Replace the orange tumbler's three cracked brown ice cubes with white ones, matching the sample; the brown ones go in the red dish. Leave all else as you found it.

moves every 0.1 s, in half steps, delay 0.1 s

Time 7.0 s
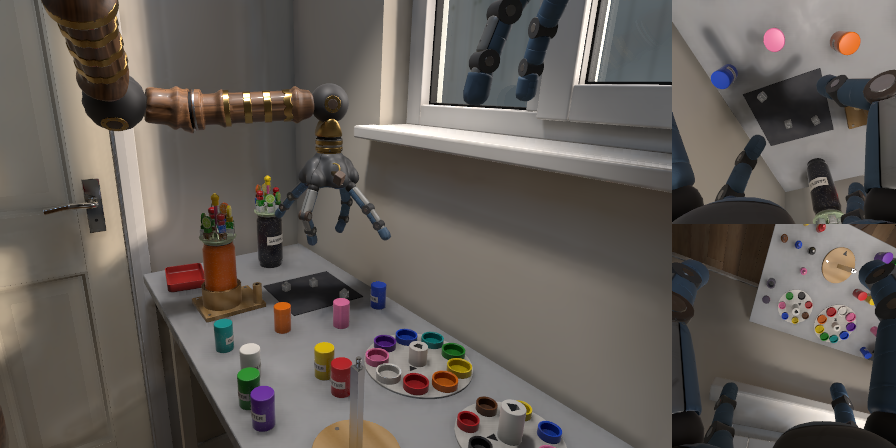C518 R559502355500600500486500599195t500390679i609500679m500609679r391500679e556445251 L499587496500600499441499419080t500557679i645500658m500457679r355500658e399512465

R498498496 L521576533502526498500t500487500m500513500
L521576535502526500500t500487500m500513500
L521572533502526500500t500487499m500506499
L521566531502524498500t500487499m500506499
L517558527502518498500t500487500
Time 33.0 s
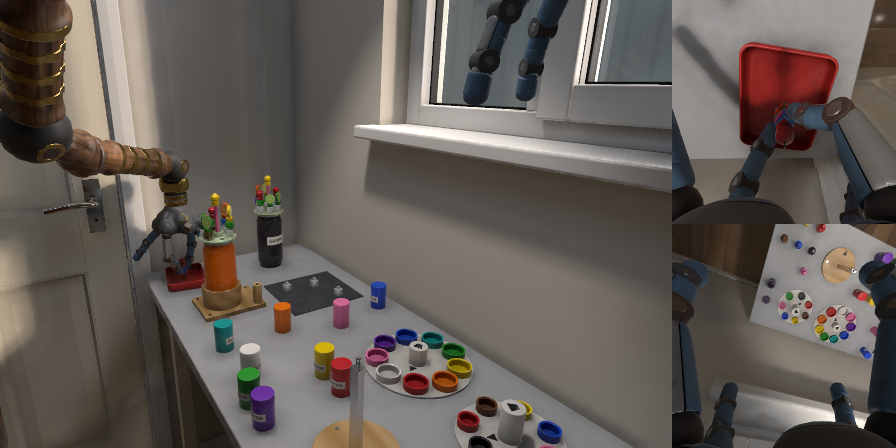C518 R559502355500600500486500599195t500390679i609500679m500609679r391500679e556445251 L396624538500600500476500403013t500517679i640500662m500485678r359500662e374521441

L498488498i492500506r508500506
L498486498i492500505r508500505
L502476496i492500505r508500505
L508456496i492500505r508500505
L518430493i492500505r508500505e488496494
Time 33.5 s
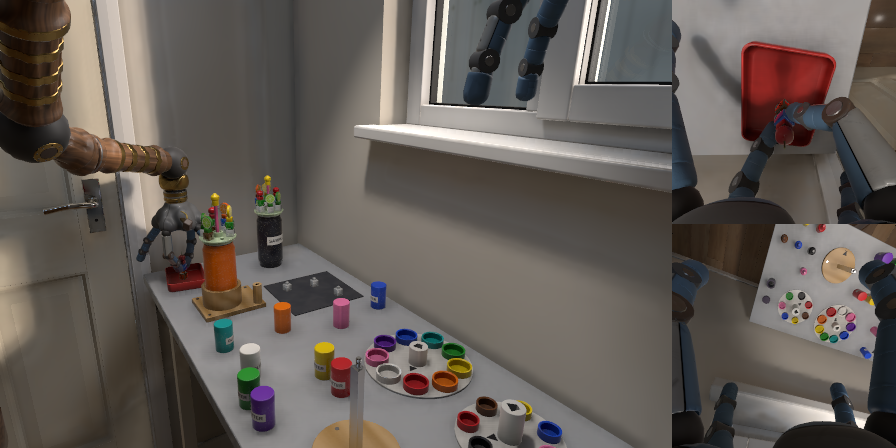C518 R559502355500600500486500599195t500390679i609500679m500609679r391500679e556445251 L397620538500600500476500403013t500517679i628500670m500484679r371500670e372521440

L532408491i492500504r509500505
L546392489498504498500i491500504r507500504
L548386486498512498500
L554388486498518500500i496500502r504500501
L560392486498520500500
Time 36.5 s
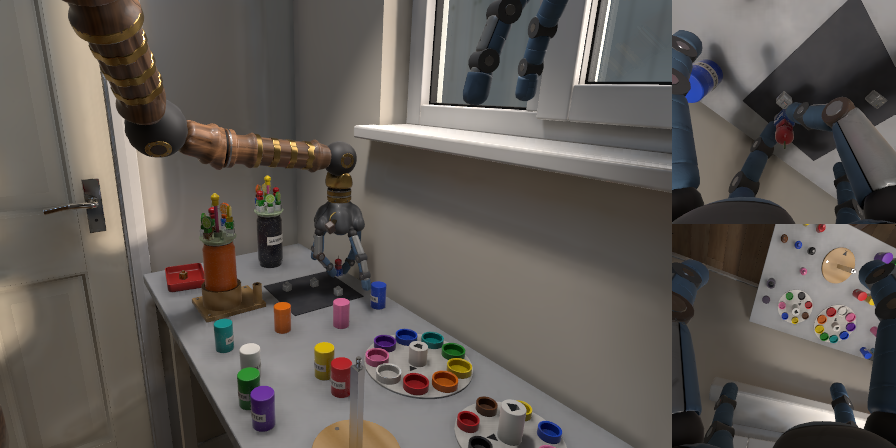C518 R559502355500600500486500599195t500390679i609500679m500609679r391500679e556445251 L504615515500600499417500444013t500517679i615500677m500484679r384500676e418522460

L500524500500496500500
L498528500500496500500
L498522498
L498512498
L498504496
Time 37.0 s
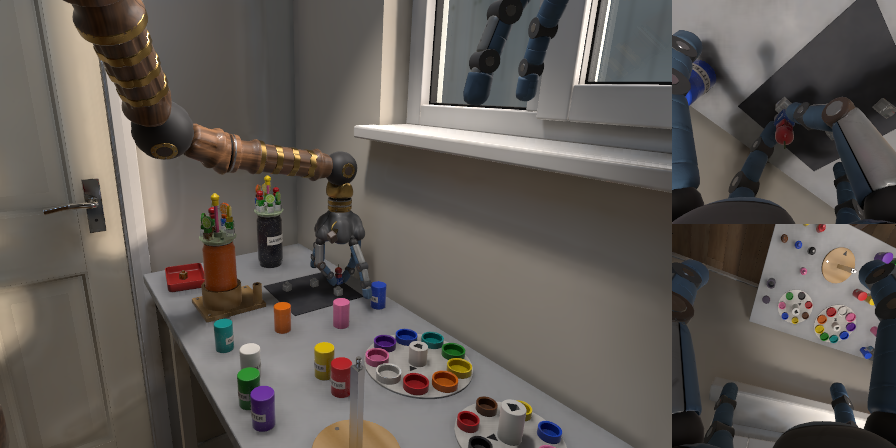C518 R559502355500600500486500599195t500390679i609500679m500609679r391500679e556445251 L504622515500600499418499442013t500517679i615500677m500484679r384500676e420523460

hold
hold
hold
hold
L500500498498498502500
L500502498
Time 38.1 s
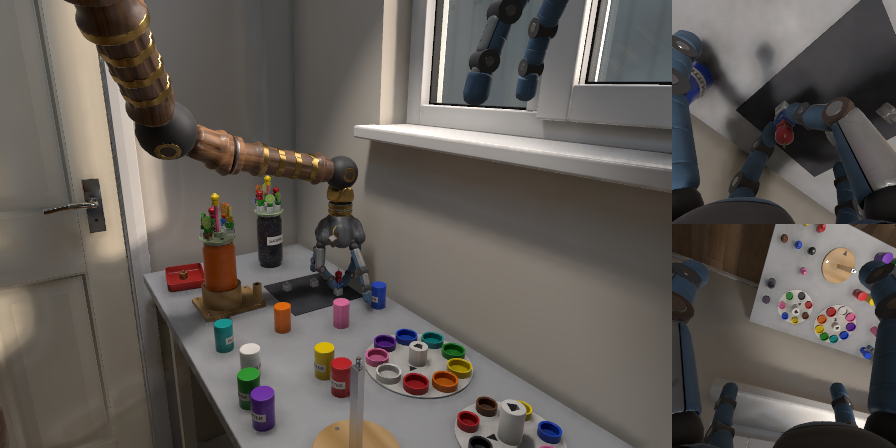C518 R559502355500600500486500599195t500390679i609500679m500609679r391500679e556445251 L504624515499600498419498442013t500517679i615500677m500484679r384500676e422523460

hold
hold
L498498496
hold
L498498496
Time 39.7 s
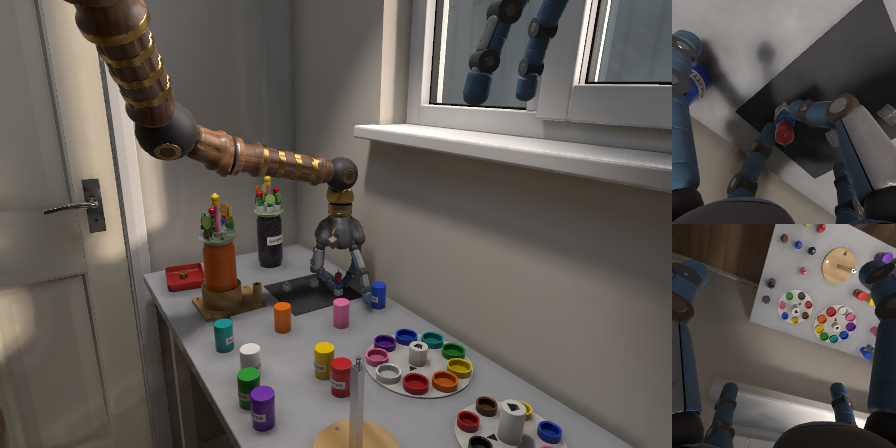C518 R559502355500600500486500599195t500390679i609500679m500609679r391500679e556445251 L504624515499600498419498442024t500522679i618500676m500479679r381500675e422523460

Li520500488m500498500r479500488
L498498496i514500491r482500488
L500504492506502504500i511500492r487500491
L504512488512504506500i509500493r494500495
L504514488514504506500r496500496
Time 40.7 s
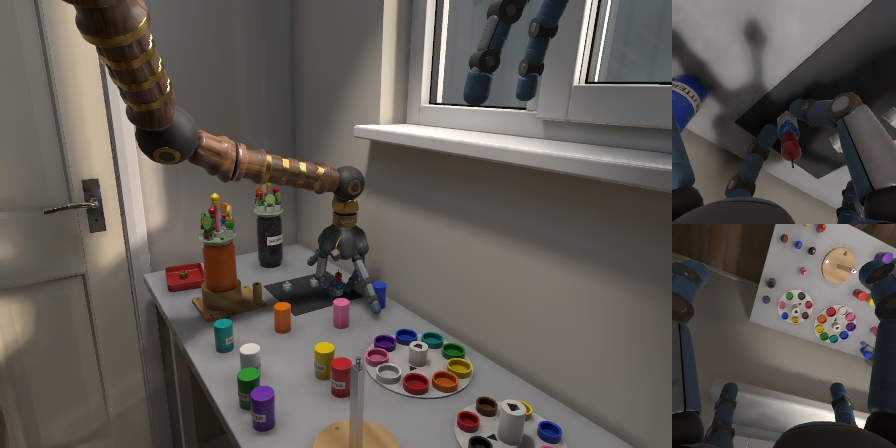C518 R559502355500600500486500599195t500390679i609500679m500609679r391500679e556445251 L505628513495600507418500443026t500523679i646500657m500477679r358500661e423524458

hold
Lr496500496
Lr499500499
L498496500
hold
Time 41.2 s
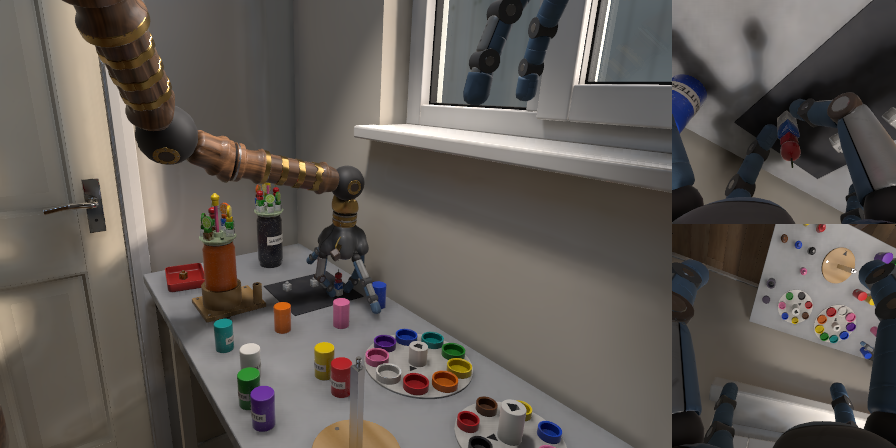C518 R559502355500600500486500599195t500390679i609500679m500609679r391500679e556445251 L505628514495600506418500443026t500523679i646500657m500477679r354500657e423524458

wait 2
Lt500495500m500506500
hold
Lt500495500m500506500
Lt500495500m500506499
Lt500495500m500501499
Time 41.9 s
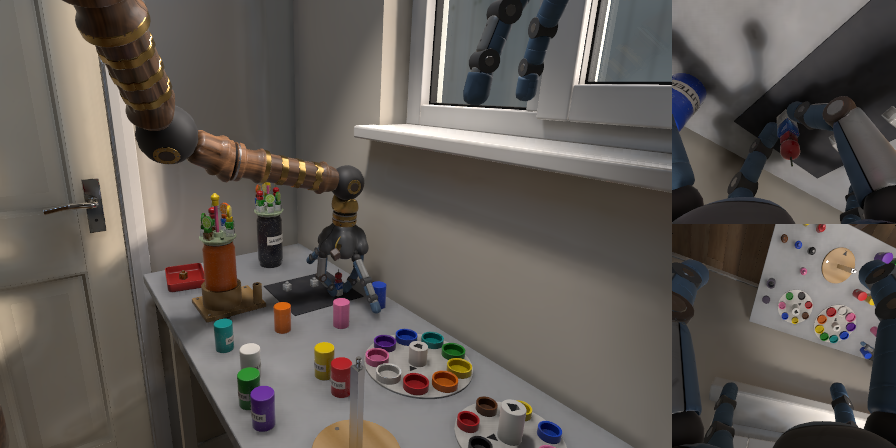C518 R559502355500600500486500599195t500390679i609500679m500609679r391500679e556445251 L505628514495600506418500443016t500518679i646500657m500482680r354500657e423524458

Lt500497498i499500501m500506497r501500501
Lt500495496i495500504m500511494r506500505
Lt500492494i492500506m500516491r507500506
Li492500506r508500506
L498494498i492500506r508500506
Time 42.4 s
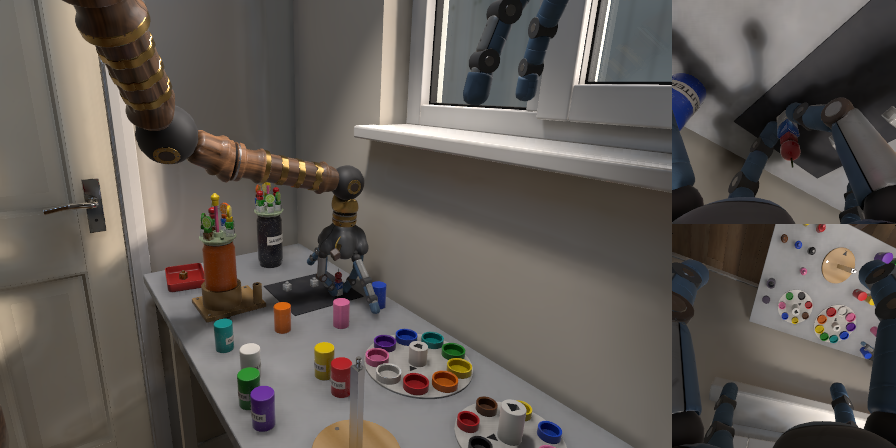C518 R559502355500600500486500599195t500390679i609500679m500609679r391500679e556445251 L505628514495600506418499443013t500516678i640500662m500484679r359500662e423524458

L498484496i492500506m500513493r508500506
L498472496i492500505r508500505
L486452494i492500505r508500505
L466430487i492500505r508500505
L447414480498500498500i493500504r508500505
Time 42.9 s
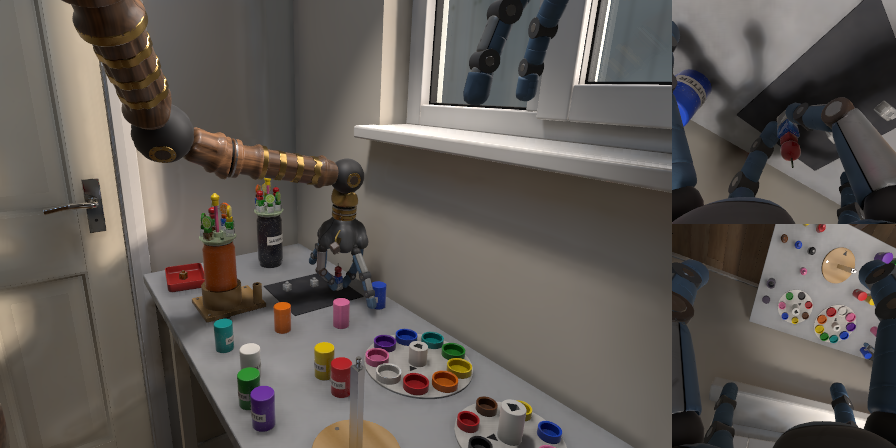C518 R559502355500600500486500599195t500390679i609500679m500609679r391500679e556445251 L503620513495600507418500443013t500516678i629500670m500484679r371500670e415523458

L437406476496502498500i493500504r509500505
L431402474i493500504r507500504e428492488
L431400474496502500500
L431402474496502500500i494500503r504500502
L429404474494502500500
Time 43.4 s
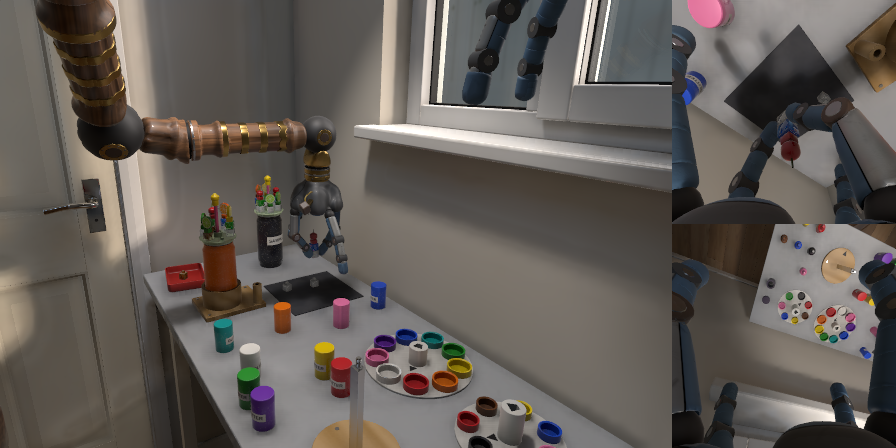C518 R559502355500600500486500599195t500390679i609500679m500609679r391500679e556445251 L486594507497600506417501445013t500516678i619500675m500484679r381500676e393521454

L427406472
L425406470496502500500
L421412469494502498500
L413418469
L409426467494502500500
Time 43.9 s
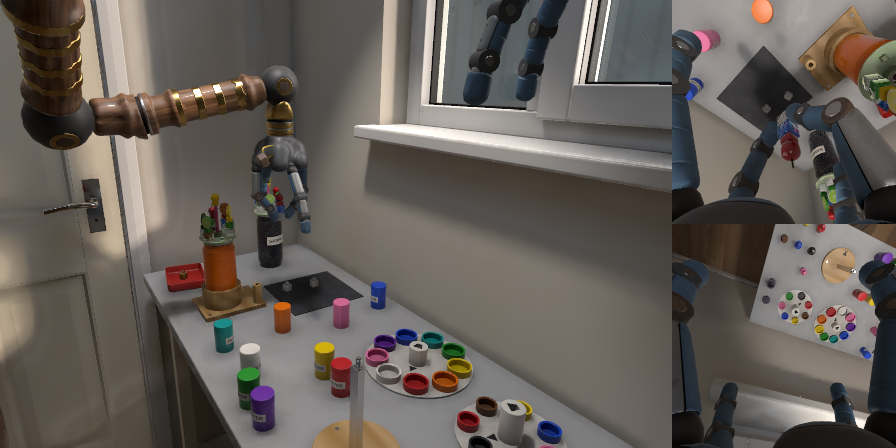C518 R559502355500600500486500599195t500390679i609500679m500609679r391500679e556445251 L465569499499600503416501446013t500516678i616500677m500484679r383500677e373515447

L405436463
L409450467496500500500
L421468471496500500500
L439482476
L461492483
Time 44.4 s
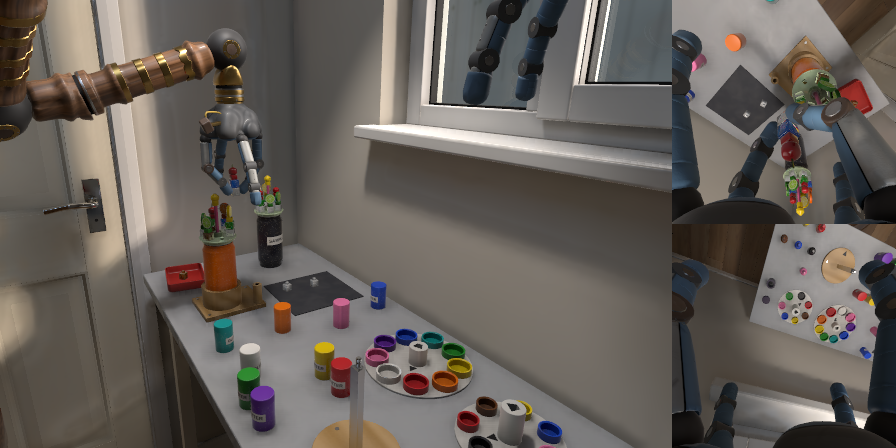C518 R559502355500600500486500599195t500390679i609500679m500609679r391500679e556445251 L442556491500600501415500447013t500516678i616500677m500484679r383500677e357511435

L480498491
L492498496
L496498498
hold
hold
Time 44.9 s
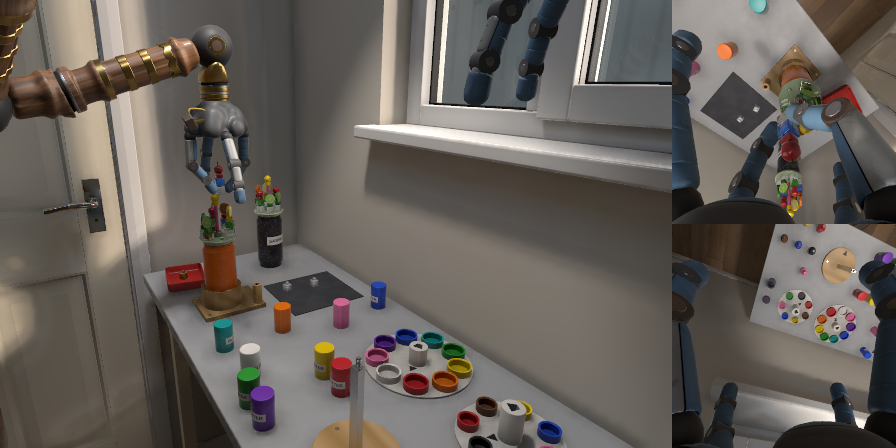C518 R559502355500600500486500599195t500390679i609500679m500609679r391500679e556445251 L439556490499600500415499447013t500516678i616500677m500484679r383500677e355511433

hold
L498506496t500488494i502500499m500517491r499500499
L500520496504502502500t500480488i504500498m500528482r497500498
L500540496508502504500t500474482i503500499m500537472
L498558494510502504500t500474482i501500500r499500500
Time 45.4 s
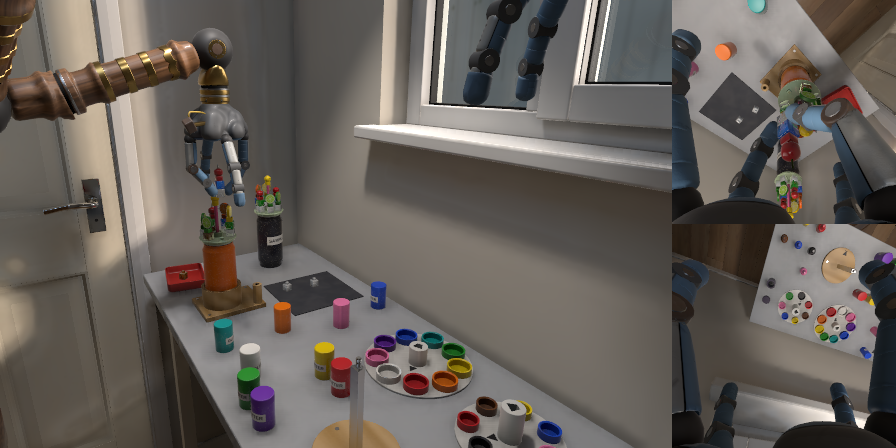C518 R559502355500600500486500599195t500390679i609500679m500609679r391500679e556445251 L439559490498600502415499448011t500515678i618500676m500484679r382500676e355512431

L498570494508502504500i498500501m500538472r502500501
L498574496506502504500
L496564500i498500501r503500501
L494548504
L492528506
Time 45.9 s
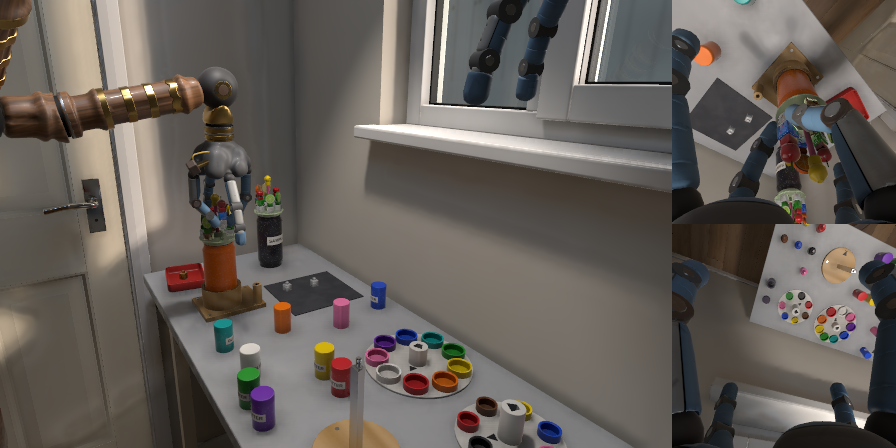C518 R559502355500600500486500599195t500390679i609500679m500609679r391500679e556445251 L438578490495600507414499449011t500515678i617500676m500484679r384500677e356516426

L490514506
L492502504
hold
hold
hold
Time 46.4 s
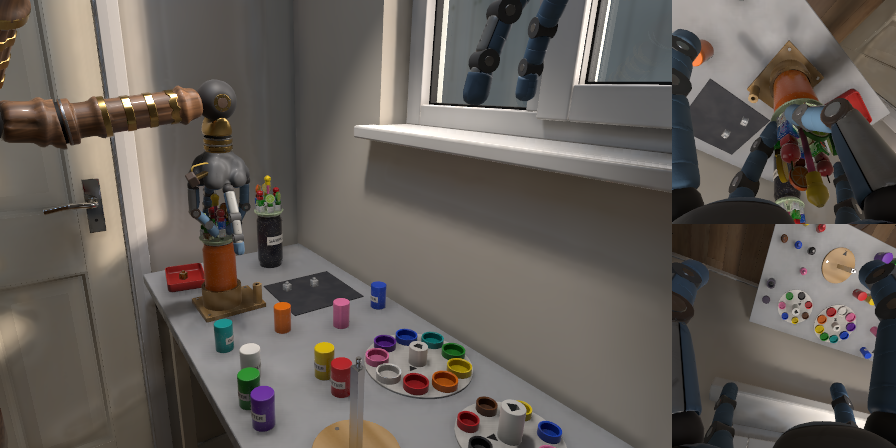C518 R559502355500600500486500599195t500390679i609500679m500609679r391500679e556445251 L437581491495600507414500449011t500515678i616500677m500484679r385500677e355516426

L498500498504500498500
L498502498506502498500
L498504496506502500500
L498504496
L498504498
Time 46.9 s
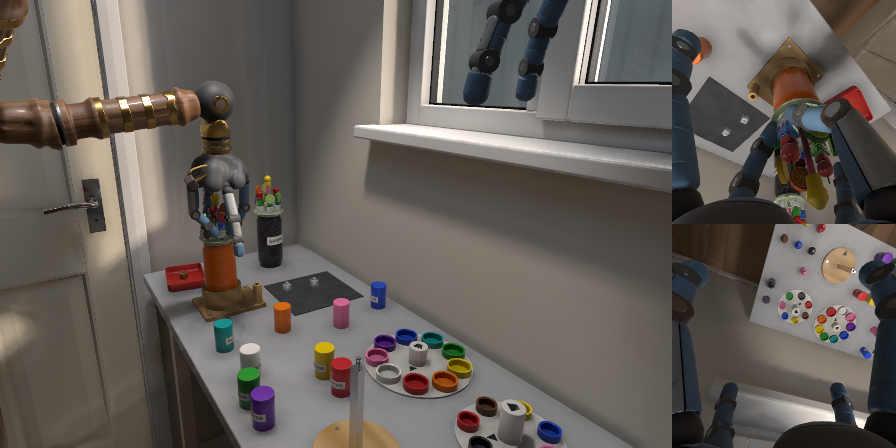C518 R559502355500600500486500599195t500390679i609500679m500609679r391500679e556445251 L437582491496599510414502450011t500515678i616500677m500484679r385500677e355517424

L496504502
L496508502
L496510502
L496512500
L496512500
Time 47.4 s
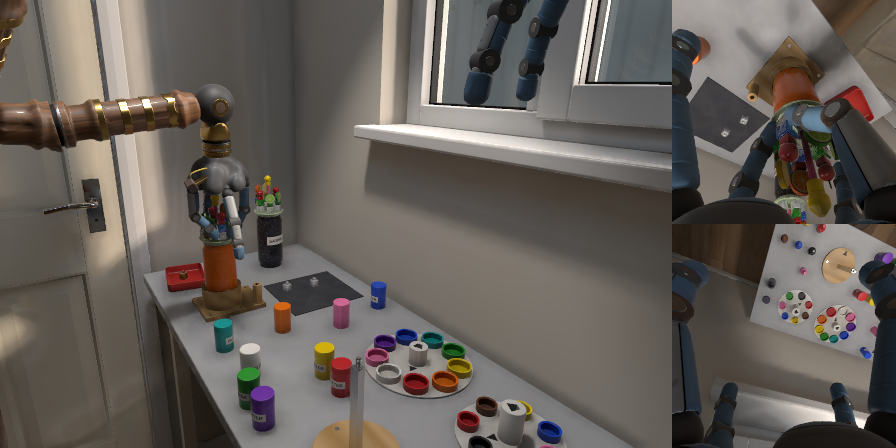C518 R559502354500600500486500599195t500390679i609500679m500609679r391500679e556445252 L437583492496599511414502450011t500515677i616500677m500484679r385500677e355517424

hold
hold
L498506498t500487493m500521488
L498500496t500500501m500501500
L498500496t500501500m500499500
L498500496t500501499m500499499
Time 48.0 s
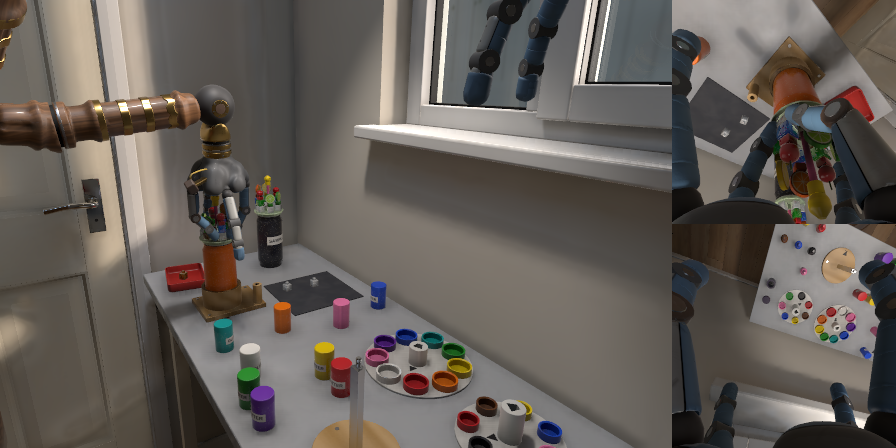C518 R559502355500600500486500599195t500390679i609500679m500609679r391500679e556445252 L437583492496599511414502450013t500516679i616500677m500483679r385500677e355517423

Lt500501499m500499499
Lt500502499m500498499
hold
hold
L502496494498498500500t500499500
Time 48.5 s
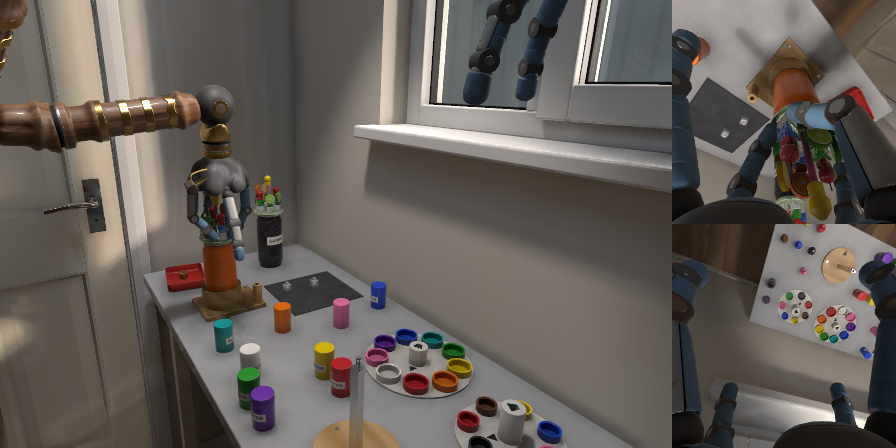C518 R559502355500600500486500599195t500390679i609500679m500609679r391500679e556445251 L437583491496599511414502450019t500519677i616500677m500480678r385500677e355517423

L506496490t500501501i512500494m500499501r487500494
L510496486i517500491r483500491
L509492482t500502501i519500489r483500490
L507474484t500502501i515500489r485500490
L504452488i511500492r486500489
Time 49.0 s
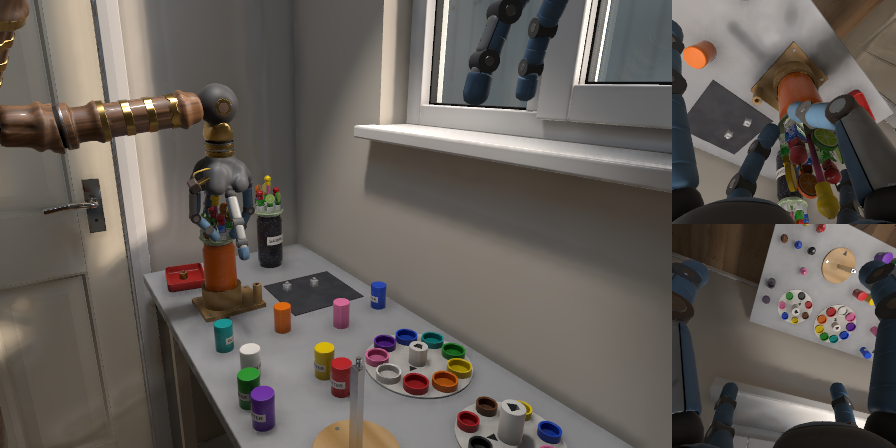C518 R559502355500600500486500599195t500390679i609500679m500609679r391500679e556445251 L439582488496599510414501449021t500520678i635500667m500479679r368500668e355518424

L502420494498500500500i509500492r490500492
L496396500494500498500r495500495
L485388521490498496500
L471396541486498494500i502500498
L460424561488498494500
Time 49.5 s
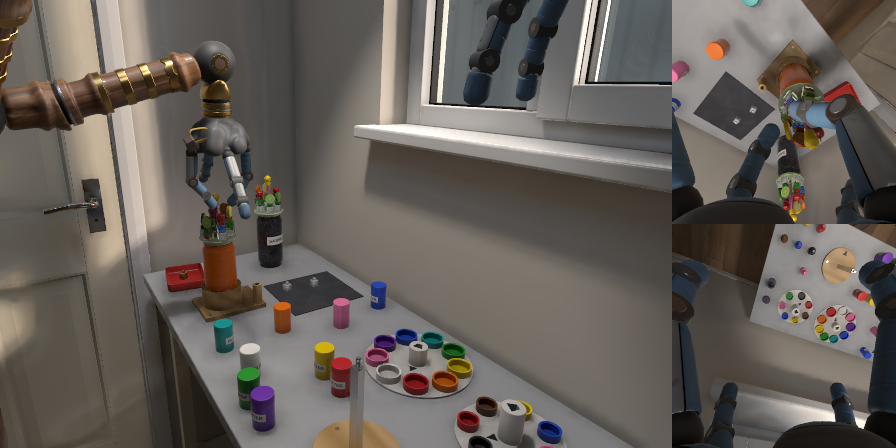C518 R559502355500600500486500599195t500390679i609500679m500609679r391500679e556445251 L438557491498600505415501448022t500521679i645500658m500479679r359500662e355511433

L452456574
L454496568498500498500r495500496
L462524553
L475530533
L487522516r496500496
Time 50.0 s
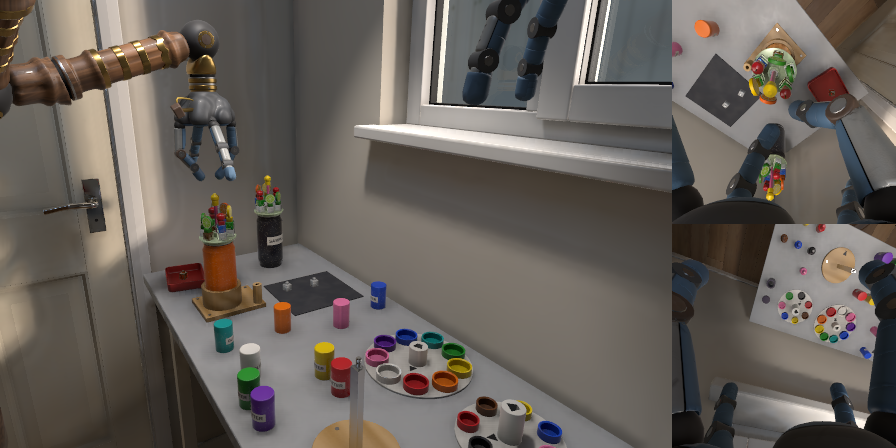C518 R559502355500600500486500599195t500390679i609500679m500609679r391500679e556445251 L427553508500600499415500448022t500521679i646500657m500479679r357500660e353505437

L494510504
hold
Lr496500496
hold
L498502498
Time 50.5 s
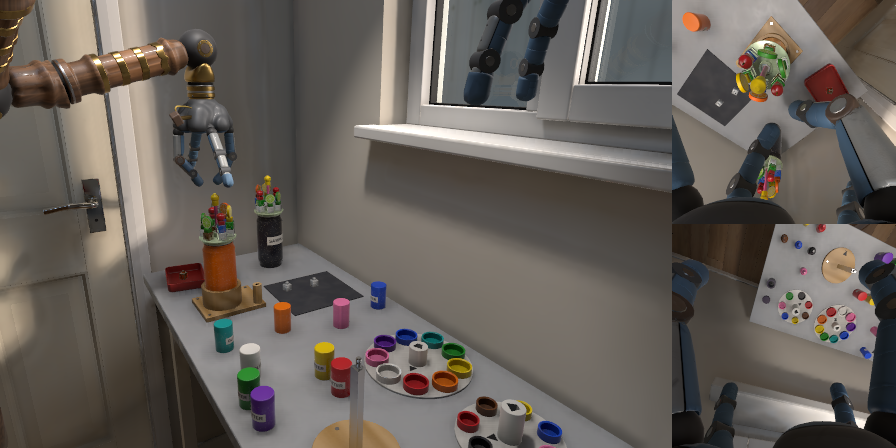C518 R559502355500600500486500599195t500390679i609500679m500609679r391500679e556445251 L427555509500600500415500448022t500521679i646500657m500479679r357500660e353506437

L498514498498500500500
L498532498496500498500
L498562500492500494500
L496588500490498492500
L498594498492498494500
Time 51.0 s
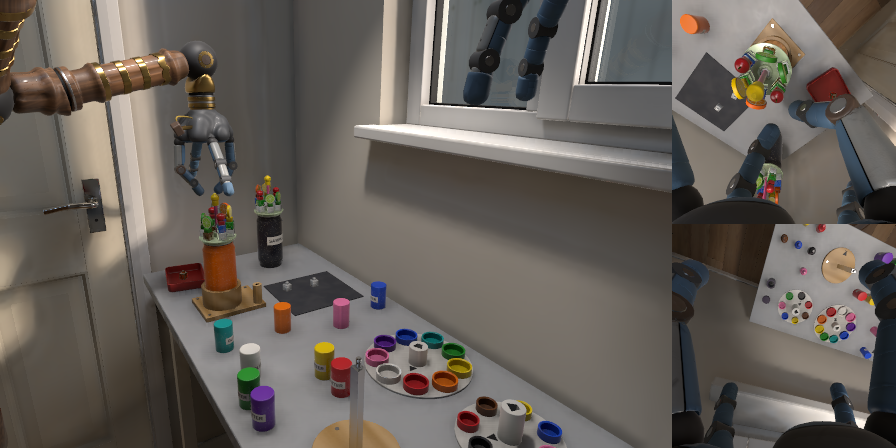C518 R559502355500600500486500599195t500390679i609500679m500609679r391500679e556445251 L427566509503600495415500447022t500521679i646500657m500479679r357500660e356510435

L500582494
L502556490
L502530488
L504512488
L502502492
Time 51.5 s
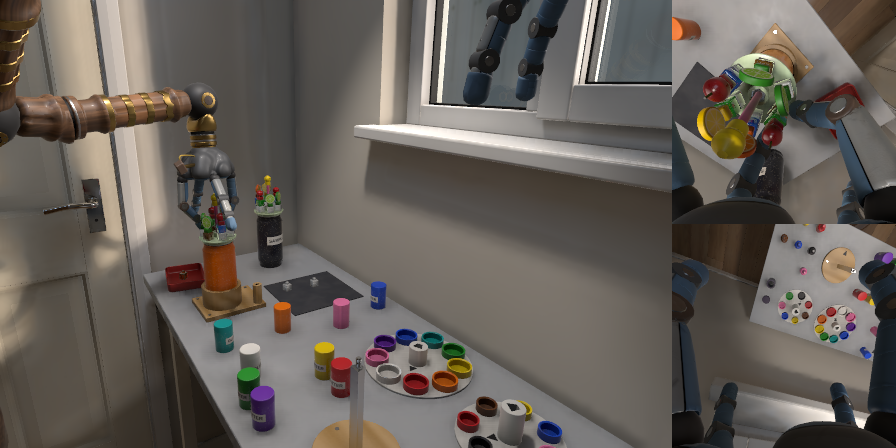C518 R559502355500600500486500599195t500390679i609500679m500609679r391500679e556445251 L427583508505600492415500447022t500521679i646500657m500479679r357500660e358515432

Lm500499500
hold
Lm501499500
L500498496
Lt500497500m500502500r497500497
Lt500495500m500505500
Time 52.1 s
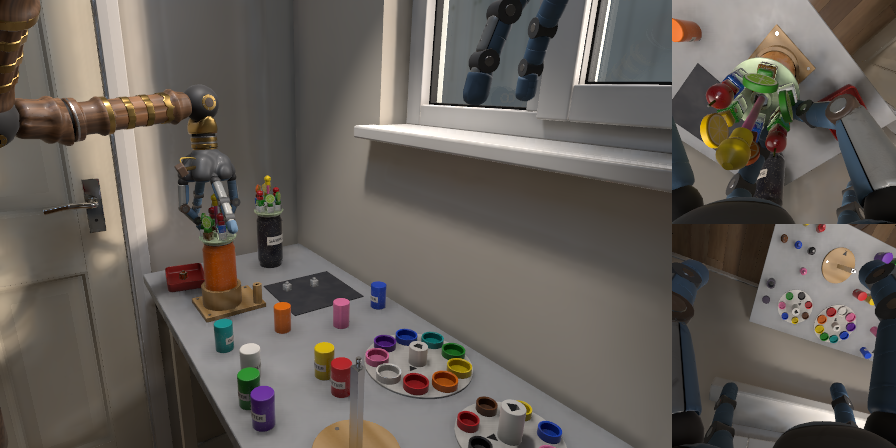C518 R559502355500600500486500599195t500390679i609500679m500609679r391500679e556445251 L428583507504600493415500447022t500521679i646500657m500479679r357500660e358515432

Lt500495500
Lm500505500
Lm500501499
L498500498t500487493i497500503m500517490r498500498
Lt500476484i494500505m500532477r502500501
Lt500470478i492500506m500542466r505500504
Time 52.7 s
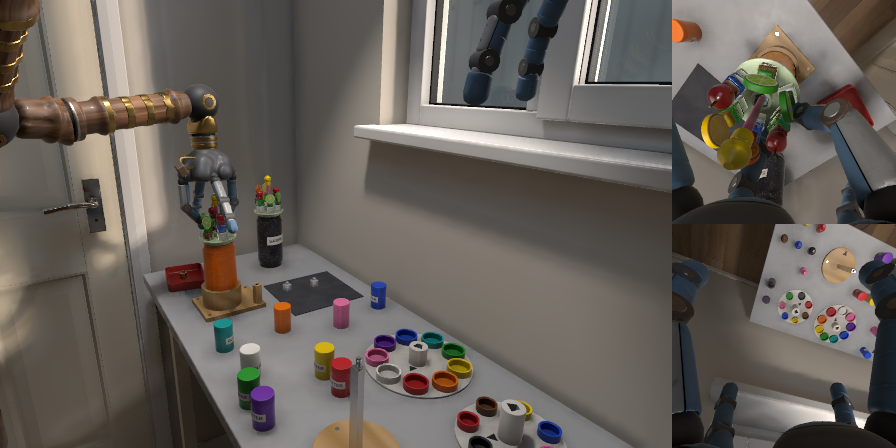C518 R559502355500600500486500599195t500390679i609500679m500609679r391500679e556445251 L428583507504600492415500447013t500516679i645500658m500483679r359500662e358515432

L498498498498500502500i492500506r506500505
L500496502488500508500i492500506r505500504
L502494504476500515500i492500505r504500503
L502494506474500505500i492500505
L498496504478500491500i492500505r502500502
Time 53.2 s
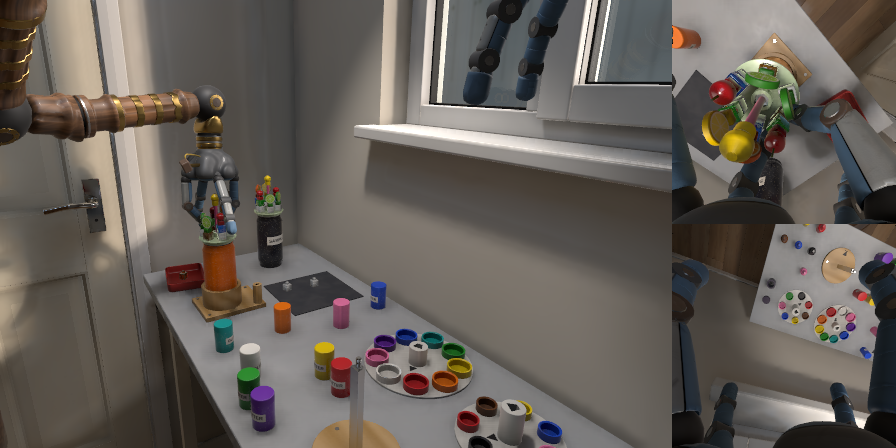C518 R559502355500600500486500599195t500390679i609500679m500609679r391500679e556445251 L428583507498598481416488448011t500515678i632500668m499484678r369500669e363512441

L490496498489498478500i493500504m501541468
L490496492501498470500i493500504
L488496490515496471500i493500504r503500502
L492494490525496477500i494500503m501541467r505500503
L498494492526498493500i494500503r504500502
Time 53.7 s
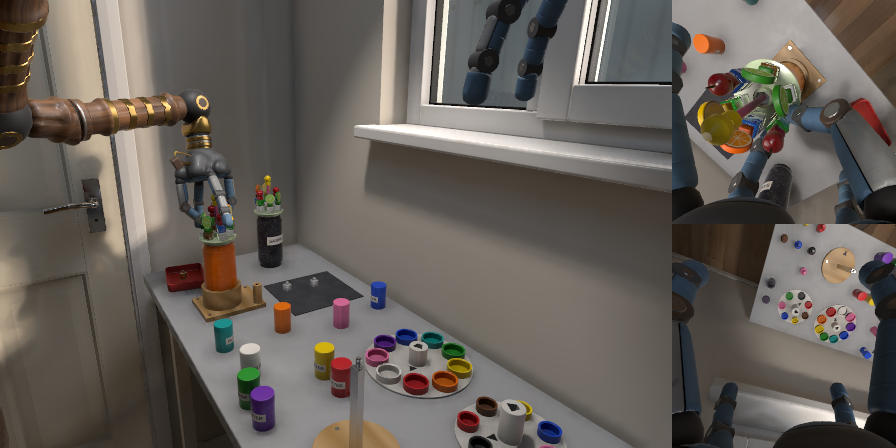C518 R559502355500600500486500599195t500390679i609500679m500609679r391500679e556445251 L427583507519596481416506447011t500514678i621500674m499484678r372500671e359518428

L502496494522498509500i495500503
L506496498511500522500t500472480r502500501
L506496502497500530500r504500502
L504496504485500529500
L502496504477500521500
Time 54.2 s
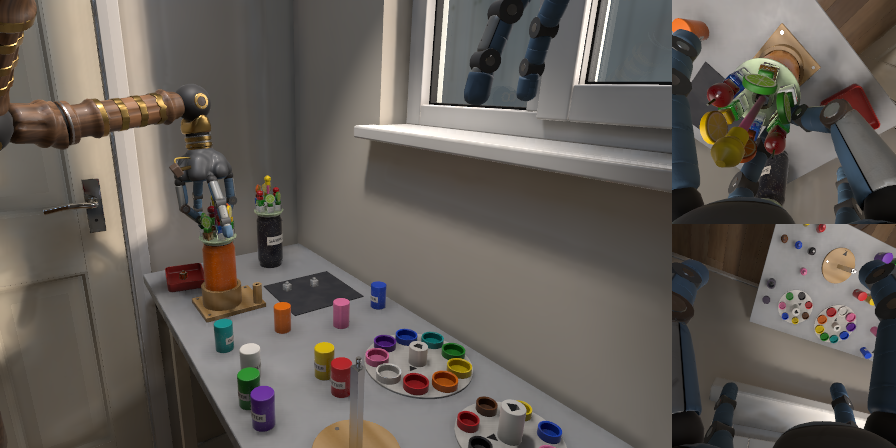C518 R559502355500600500486500599195t500390679i609500679m500609679r391500679e556445251 L428583507504599491415499447011t500514678i616500677m500484678r378500674e360515434

L500496504474500507500r503500501
L498494502478500491500
L492494496489498476500r503500501
L490494494503498470500r503500501e489526454
L488496492515496471500
